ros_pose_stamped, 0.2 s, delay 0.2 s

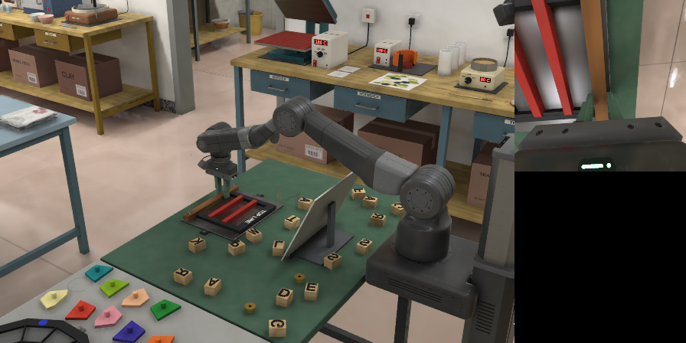R 806 -33 25, 0 0 -100, 100 0 0, 23. Base. Camera -433 1418 1024, 54 -72 -43, -81 -59 -2
pose: {position: {x: 0.8063, y: -0.0327, z: 0.0253}, orientation: {x: 0.708, y: 0.706, z: -0.002, w: 0.001}}
gripper: {position: 0.0231}
base: {forward: 0.0000, left: 0.0000, turn_left: 0.000}

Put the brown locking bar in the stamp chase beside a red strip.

pose: {position: {x: 0.8060, y: -0.0329, z: 0.0232}, orientation: {x: 0.708, y: 0.706, z: 0.000, w: 0.001}}
gripper: {position: 0.0118}
base: {forward: -0.0001, left: 0.0001, turn_left: 0.000}
